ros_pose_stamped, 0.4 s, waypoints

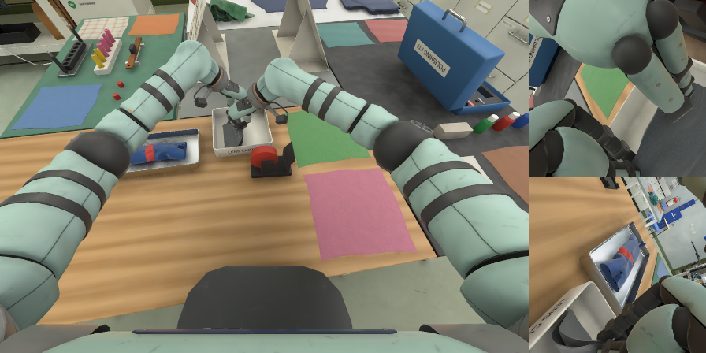R 569 78 913, 22 12 -97, -17 98 8, 0, tips 12 30 105, 18 39 105, 3 39 105. L 644 88 912, 22 13 -97, -17 98 9, 0, tips 14 -31 106, 18 -43 106, 2 -41 106. Base. Head 0 52. Camera 136 1 1349, 51 0 -86, 0 -100 0
right_pose: {position: {x: 0.5686, y: 0.0779, z: 0.9132}, orientation: {x: -0.080, y: 0.989, z: 0.052, w: 0.116}}
right_gripper: {position: 0.0000}
right_thumb: {thumb_x: 0.0116, thumb_y: 0.0303, thumb_z: 0.1049}
right_index: {index_x: 0.0181, index_y: 0.0392, index_z: 0.1046}
right_middle: {middle_x: 0.0033, middle_y: 0.0391, middle_z: 0.1052}
left_pose: {position: {x: 0.6441, y: 0.0877, z: 0.9124}, orientation: {x: -0.081, y: 0.988, z: 0.054, w: 0.118}}
left_gripper: {position: 0.0000}
left_thumb: {thumb_x: 0.0135, thumb_y: -0.0307, thumb_z: 0.1058}
left_index: {index_x: 0.0180, index_y: -0.0428, index_z: 0.1057}
left_middle: {middle_x: 0.0015, middle_y: -0.0412, middle_z: 0.1056}
base: {forward: 0.0000, left: 0.0000, turn_left: 0.000}
head: {pan: -0.001, tilt: 0.900}

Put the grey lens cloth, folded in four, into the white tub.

right_pose: {position: {x: 0.5726, y: 0.0603, z: 0.8945}, orientation: {x: -0.081, y: 0.988, z: 0.047, w: 0.119}}
right_thumb: {thumb_x: 0.0158, thumb_y: 0.0575, thumb_z: 0.0924}
right_index: {index_x: 0.0150, index_y: 0.0225, index_z: 0.0957}
right_middle: {middle_x: 0.0043, middle_y: 0.0310, middle_z: 0.1003}
left_pose: {position: {x: 0.6483, y: 0.0703, z: 0.8927}, orientation: {x: -0.081, y: 0.989, z: 0.049, w: 0.117}}
left_thumb: {thumb_x: 0.0156, thumb_y: -0.0609, thumb_z: 0.0919}
left_index: {index_x: 0.0153, index_y: -0.0228, index_z: 0.0956}
left_middle: {middle_x: 0.0038, middle_y: -0.0329, middle_z: 0.1010}
base: {forward: 0.0001, left: -0.0001, turn_left: 0.000}
